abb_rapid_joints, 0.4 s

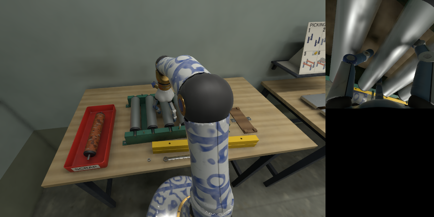R joints -19 18 -14 94 5 70 94, 503 61 61, -2 0 -100, -1 -100 0, 106, tips 0 -25 149, 69 38 146, -69 38 145. Torso joints 347. Base. Camera 21 139 555, 71 -10 -70, -14 -99 0
MoveAbsJ [-19.1,18.2,-14.3,93.7,4.7,69.9,94.3], vmax, fine, tool0;
g_MoveTo 106.0;
Set_thumb [0.0,-25.2,149.3];
Set_index [68.9,38.3,145.6];
Set_middle [-69.4,37.5,144.7];
Set_torso [346.9];
Set_base [0.0,0.0,0.0];

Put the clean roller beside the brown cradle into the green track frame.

MoveAbsJ [-19.2,17.9,-14.3,93.2,4.6,70.6,94.6], vmax, fine, tool0;
g_MoveTo 105.0;
Set_thumb [0.0,-28.8,148.0];
Set_index [61.7,38.3,147.4];
Set_middle [-66.8,35.8,147.0];
